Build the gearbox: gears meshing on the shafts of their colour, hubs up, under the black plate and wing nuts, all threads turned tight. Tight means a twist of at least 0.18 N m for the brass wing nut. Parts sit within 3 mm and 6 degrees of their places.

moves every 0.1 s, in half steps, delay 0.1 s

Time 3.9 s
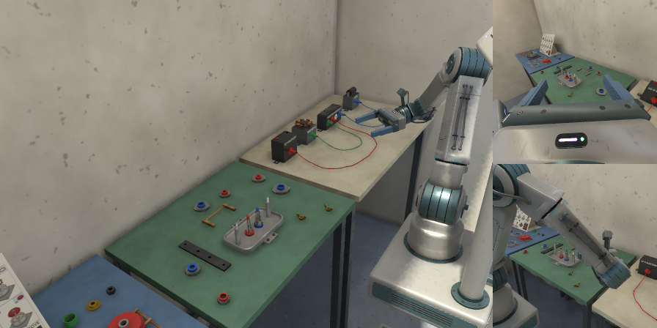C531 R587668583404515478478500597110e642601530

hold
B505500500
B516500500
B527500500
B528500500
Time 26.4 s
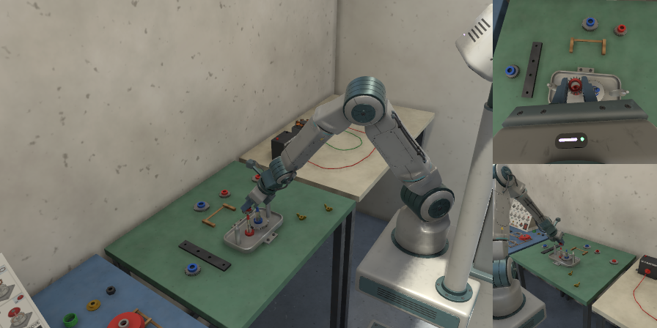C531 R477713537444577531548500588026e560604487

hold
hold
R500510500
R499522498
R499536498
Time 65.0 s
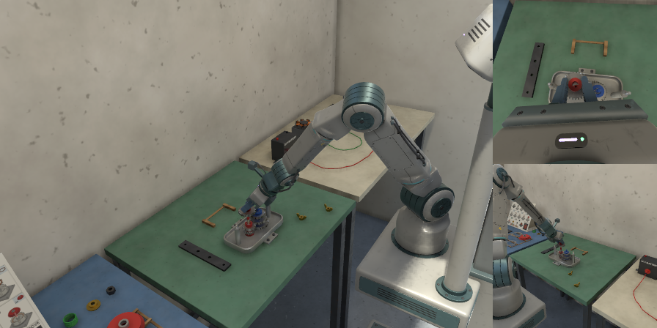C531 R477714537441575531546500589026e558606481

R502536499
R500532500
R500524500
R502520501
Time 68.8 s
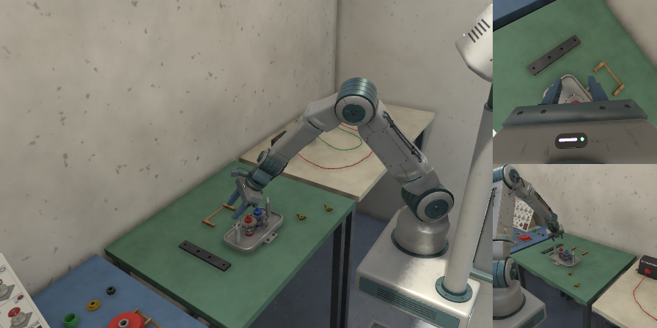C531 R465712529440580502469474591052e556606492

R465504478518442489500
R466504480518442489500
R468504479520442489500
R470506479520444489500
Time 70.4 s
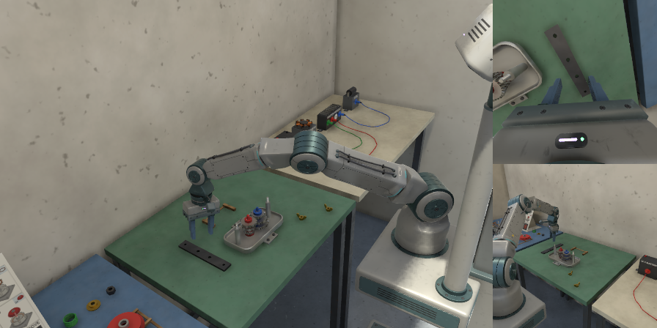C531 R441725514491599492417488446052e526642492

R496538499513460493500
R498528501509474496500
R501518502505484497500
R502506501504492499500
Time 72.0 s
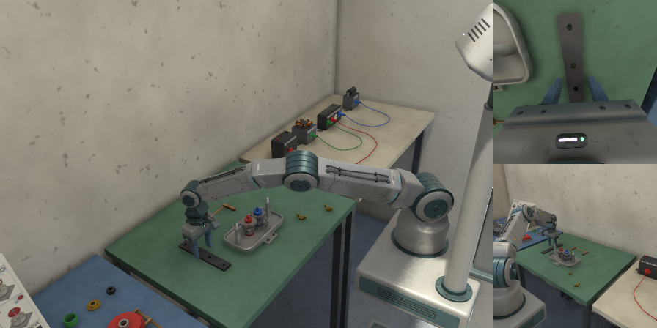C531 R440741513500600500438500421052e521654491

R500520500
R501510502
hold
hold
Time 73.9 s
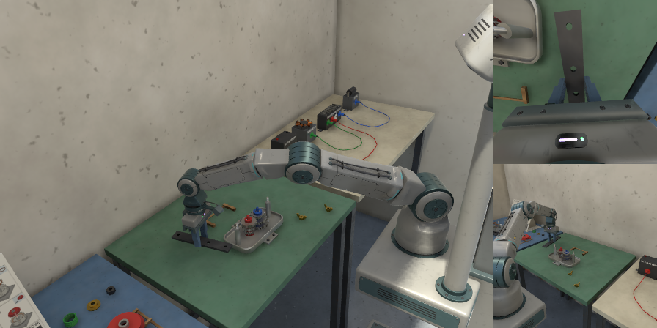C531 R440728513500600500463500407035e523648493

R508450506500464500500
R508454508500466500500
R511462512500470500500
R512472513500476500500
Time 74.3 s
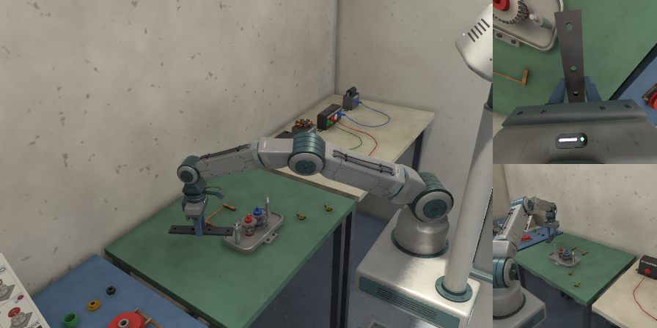C531 R442718514500600500489500401035e526642495

R514484513500480500500
R516492514500480500500e510482499
R520498520500478500500
R525500524500474500500
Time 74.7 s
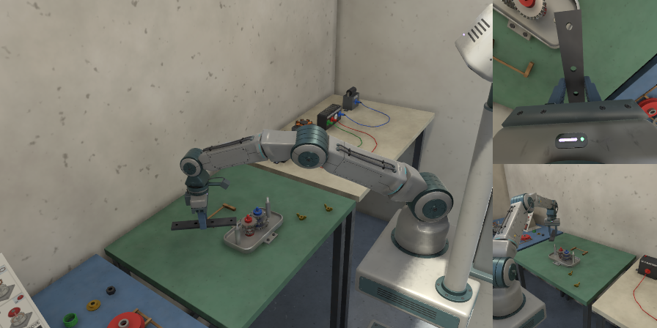C531 R444714517500600500505500400035e528638496

R531500531500468500500
R536502534500464500500
R536502534500462500500
R536502534500462500500
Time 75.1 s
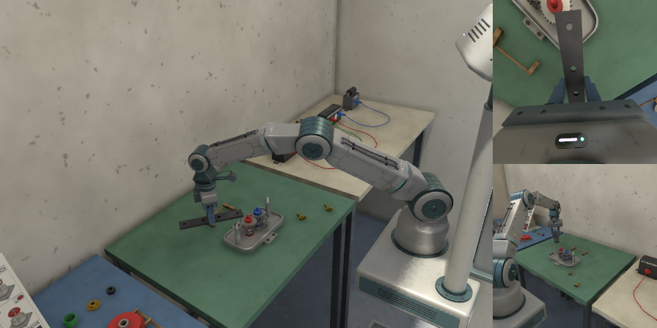C531 R450714523500600500527500404035e531632499

R536502536500462500500
R537502538500462500500
R537502538502464499500
R539502539502464499500
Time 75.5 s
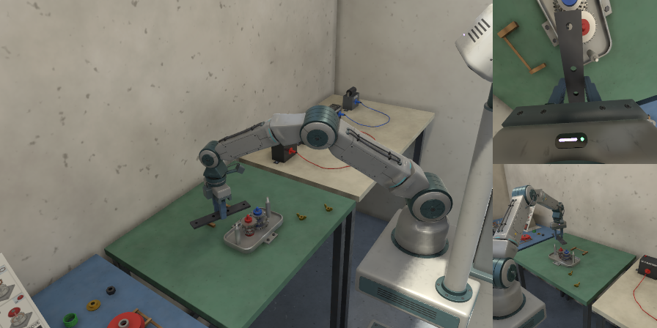C531 R458715530500600500552499415035e536627504

R541504539500464500500
R539504537500468500500
R531502533500474500500
R523502523500482500500
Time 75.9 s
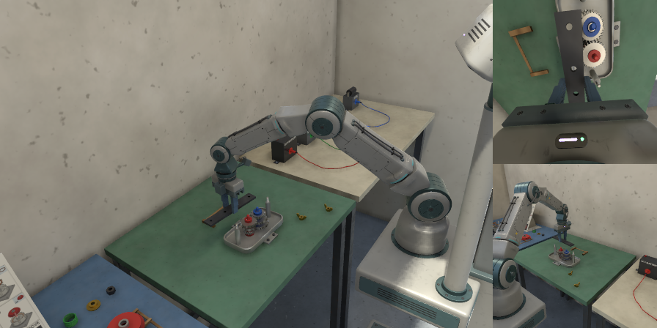C531 R466716539500600500572500431035e540622509

R516502514500490500500
R508500506
R503498503500498500500
hold
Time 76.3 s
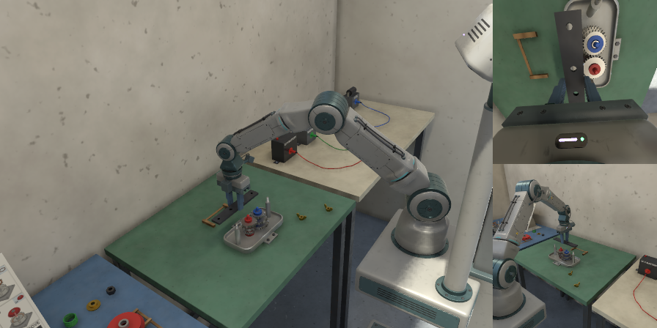C531 R470717542500600500578500437035e542620511

hold
hold
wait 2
R512498499
R526498497
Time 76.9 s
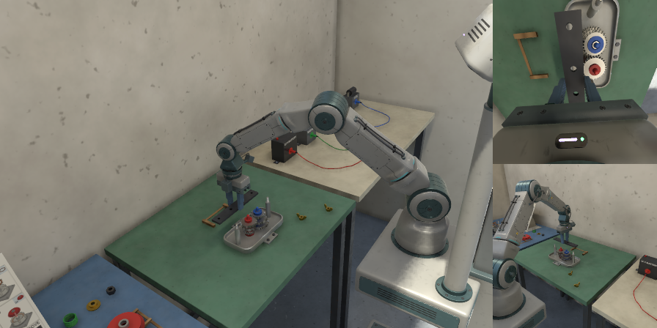C531 R470717542500600500578500438035e542620511

R544498495e524472488
R552500495
R548502496
R536502497
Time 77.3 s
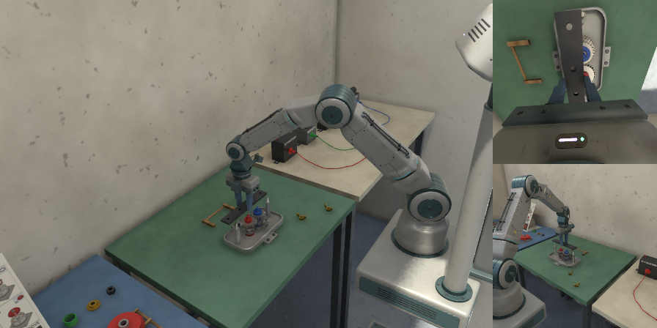C531 R479717541500600500578500438035e547615509

R524504498
R518508497
R510510499
R504512501
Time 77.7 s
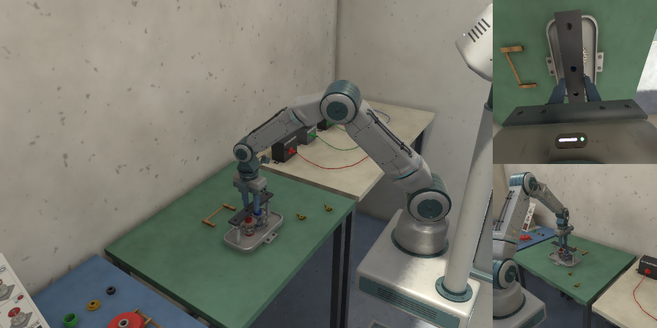C531 R484719541500600500578500438035e550612509

R500512500
R500512500
R500510500
R500512500
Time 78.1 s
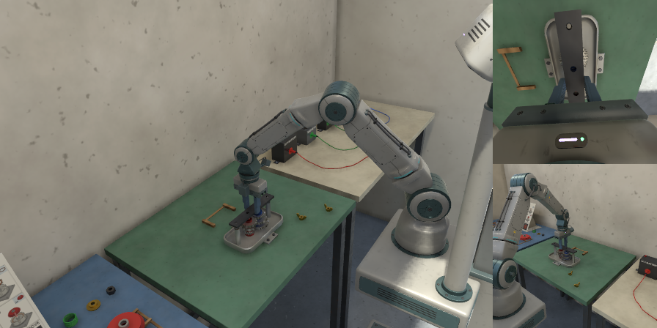C531 R484721541500600500578500438035e549613509

R500514500
R499516498
R499514498
R500510500
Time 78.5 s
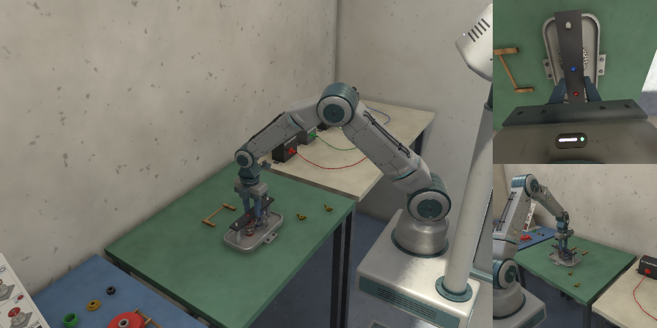C531 R484724541500600500578500438035e548614510

hold
hold
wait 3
R500500500500500500511
hold
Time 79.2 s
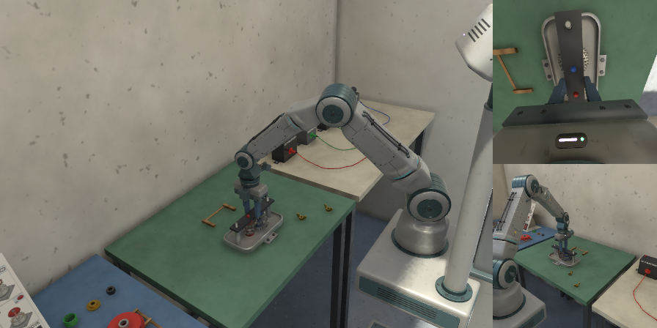C531 R484725541500600500578500438035e547615510

hold
hold
R500494500
R500482500
R507470502500506500500
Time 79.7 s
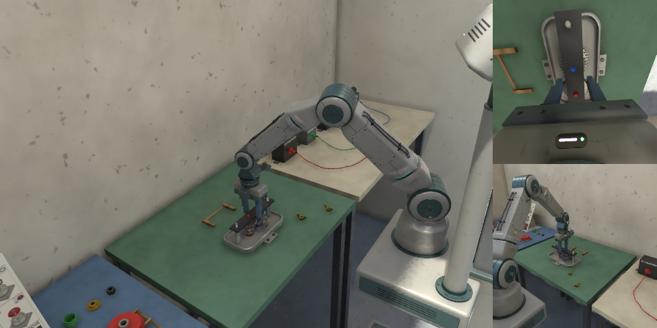C531 R484725541500600500578500438046e547615510

R521464509500516500500
R546470517500530500486
R571484525500544500500
R585496532500554500500
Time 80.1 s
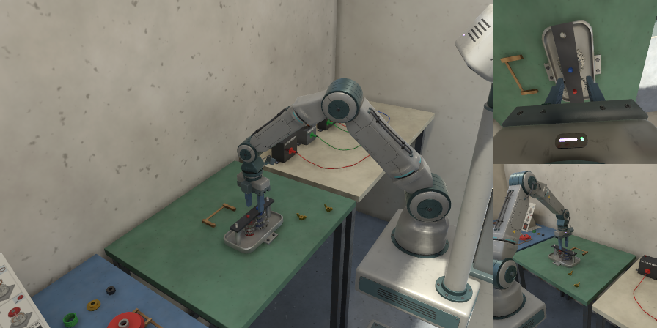C531 R488719542500600500571500430032e552610509

R587504533500558500500
R585510532500560500500
R582512530499562498500e523484494
R580514531499562498500e517488495
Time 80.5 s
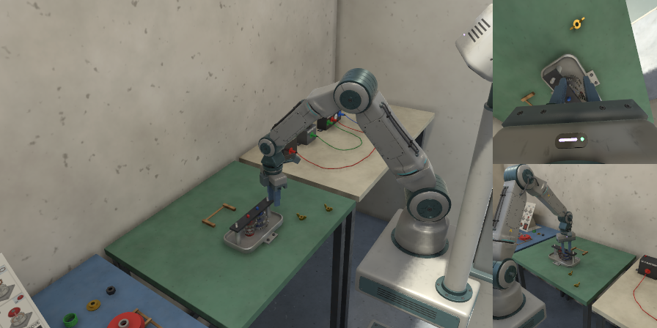C531 R506719549499600500537500407032e560605509

R576514530500560500500
R576516530500560500500
R578516529500560500500
R577518527499560498500
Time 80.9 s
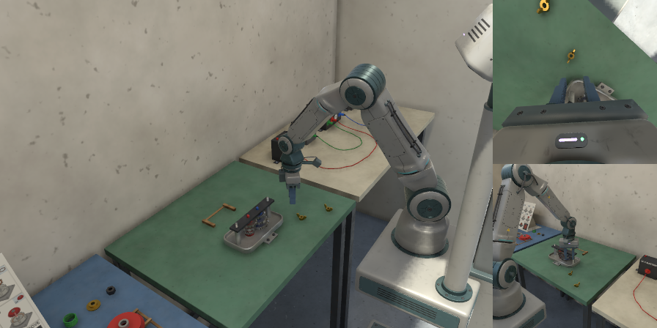C531 R522722555499600500493500400032e564602509

R578518529499560498500
R580522531500560500500
R585524532500560500500
R582526530500554500500
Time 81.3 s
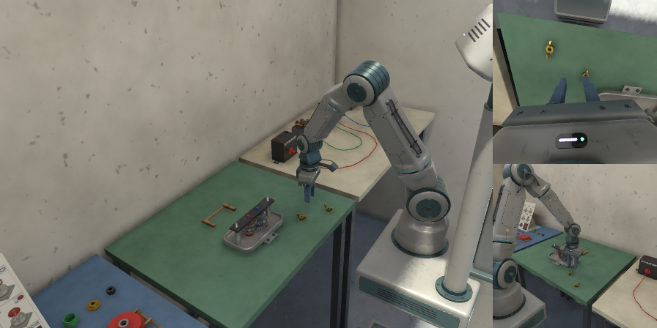C531 R538726561499600500451499413032e567601512

R573528526499546498500
R555528519499536498500
R532526512499522498500e486512516
R514518507500512500500
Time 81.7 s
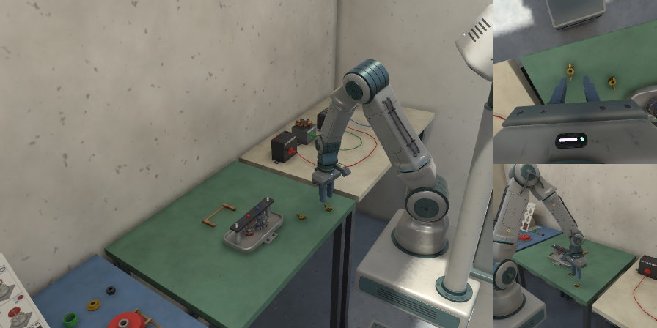C531 R553732566500600499425499434032e568602517

hold
hold
hold
hold
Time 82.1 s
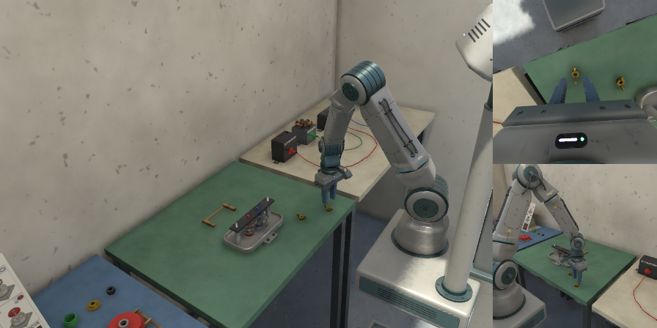C531 R555734567500600499421499438032e566604519

hold
R499510498502500499500
R499520498
R499530498500502500500
R500534500500502500500
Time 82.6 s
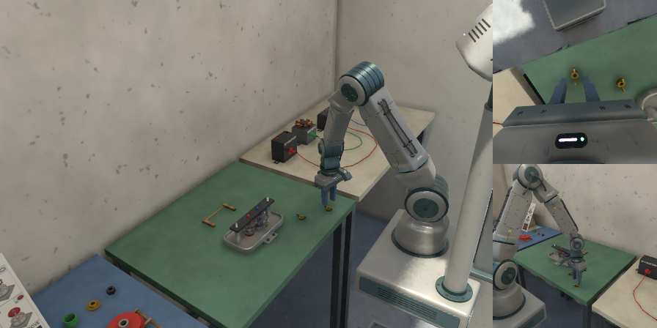C531 R555736567500600500421500438032e565604519

R499534498
R499530498
R502520499
hold
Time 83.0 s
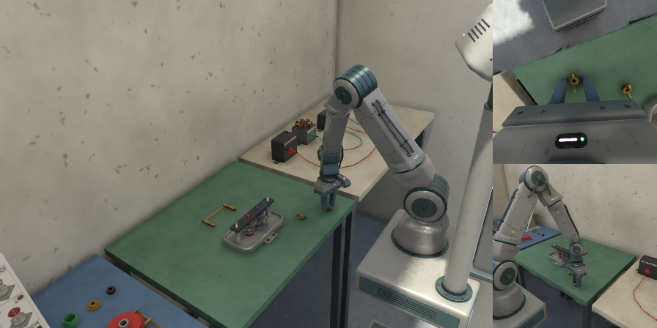C531 R554743567500600500421500439032e562608524

R500502500
hold
R500500500500500500468
R500500500
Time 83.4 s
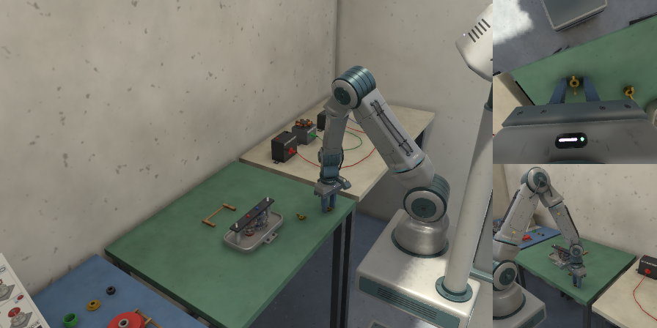C531 R554744567500600500421500439032e562609525

hold
hold
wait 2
R500488500
R496472499
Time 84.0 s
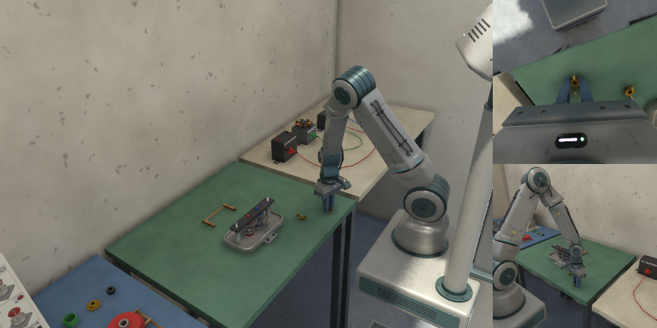C531 R554744567500600500421500439017e562609525

R479452499
R458438498
R433434497
R417440493
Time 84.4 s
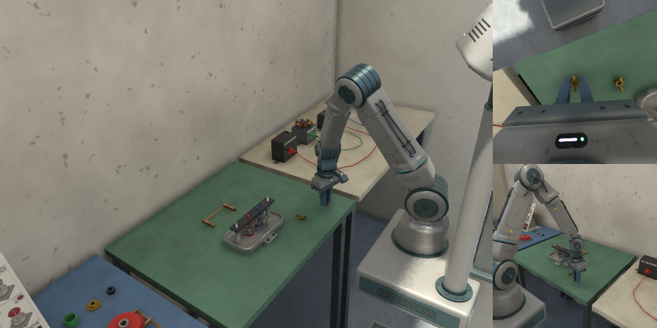C531 R550736567500600500421500439017e563605518

R405446492
R401452493
R401458493e470514471
R399462491
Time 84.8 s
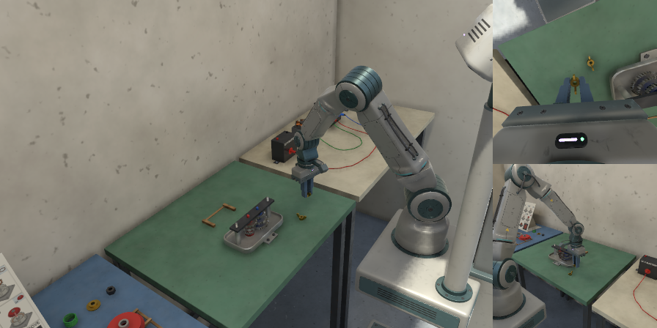C531 R532724565500600500421500439017e561604509

R399468491
R399472491
R412482494
R424492495
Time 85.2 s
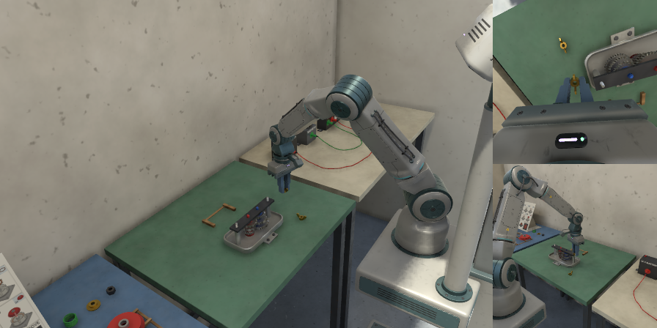C531 R511716563500600500421500439017e554609505

R450502497
R470508497
R487506499498500501500
hold
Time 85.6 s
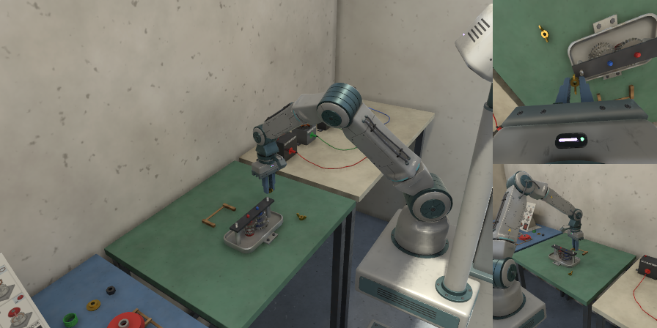C531 R499716562500600500421501439017e548613505

R500500500
hold
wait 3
R500502492
R497504482501500502500
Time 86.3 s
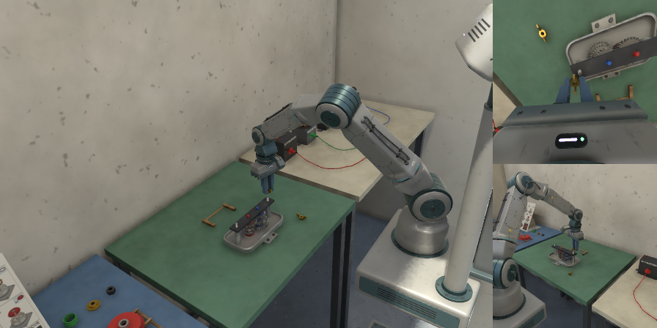C531 R498716562500600500421500439017e548614505

R495508481
R496510486
R498514494
R499514498
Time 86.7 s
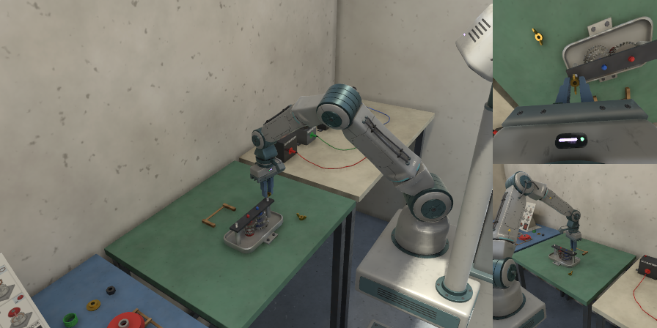C531 R498718559499600500421499439017e548613503

R500514500
R500512500
R500510500
R500506500502508499500
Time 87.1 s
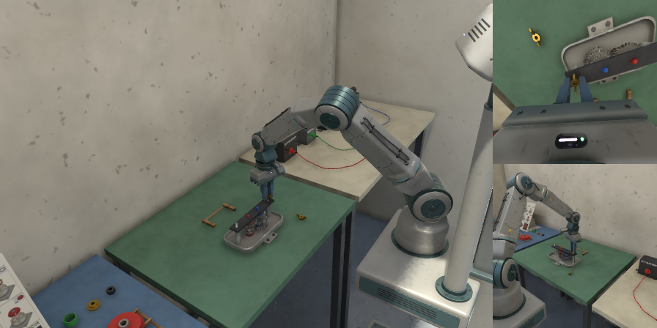C531 R498721559500600500421499439017e547614504

R500504500500544500500e487510481
R500504500500586500500
R502504499500608500500
R502506501500606500500
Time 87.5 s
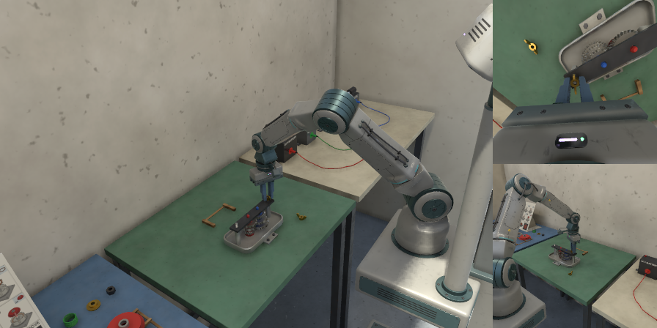C531 R497721559500600500406500465017e544616501

R502504501500568500500
R502504501500528500500
hold
hold
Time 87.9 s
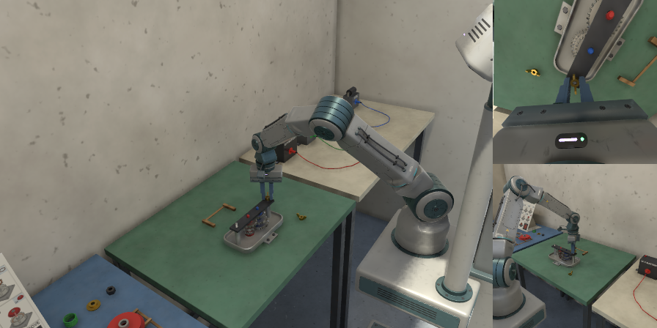C531 R497721559499600500401499514017e542618497

hold
R502498501500500500521
R500492500
R494486491500498500500
R483486482500496500500
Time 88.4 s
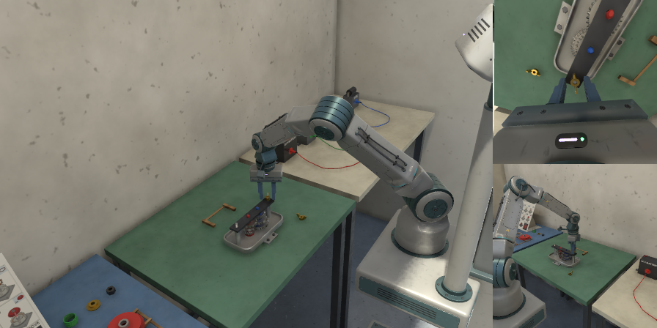C531 R497721559499600500401499514038e542618497

R473492476500494500500
R469498475500492500500
R465500486500490500500
R468500502500490500500
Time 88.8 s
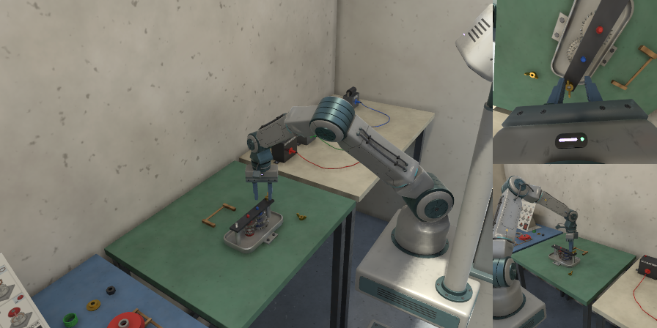C531 R493719555499600500400499510038e542618495

R471500522500490500500
R481502538500490500500
R495502545500490500500e488516526
R508500546501490502500e496508524
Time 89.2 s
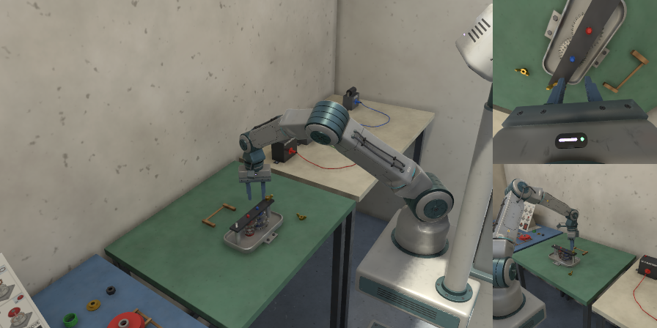C531 R487719557500600500400500503038e539622498

R525500531501490502500
R532498512500490500500
R536500495500490500500
R534500481500490500500
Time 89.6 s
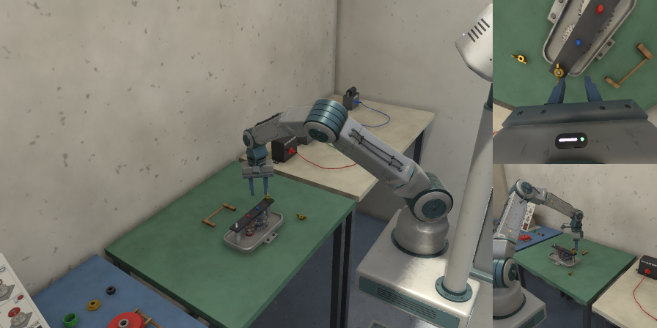C531 R491719563499600500400499496037e539622501

R525500462500490500500
R513500453499488498500
R494500452499488498500
R481500459500490500500
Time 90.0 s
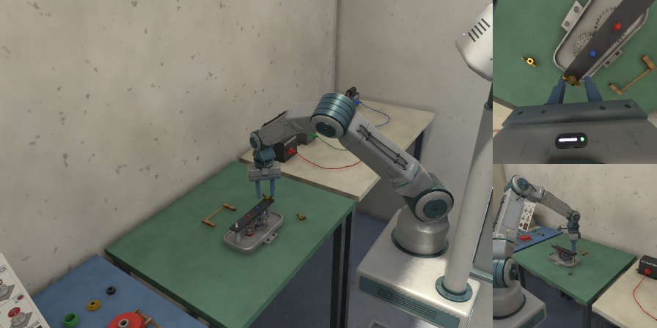C531 R496719558499600500401499488038e543617498

R469500477500492500500
R466500495500490500500
R464500513500490500500
R473500530500490500500
